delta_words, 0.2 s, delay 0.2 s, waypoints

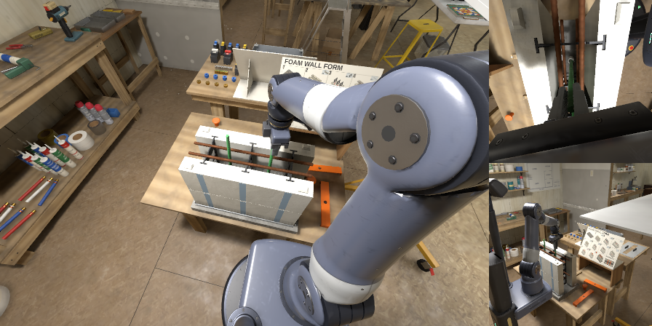R 98 501 393, 1 100 -1, 2 -1 -100, 12. Base. Head 13 56. Camera 908, 0 83 56, 100 0 0

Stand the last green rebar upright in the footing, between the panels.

R down 2 near 1 tipaway 1 open 14 B500500500 E498499
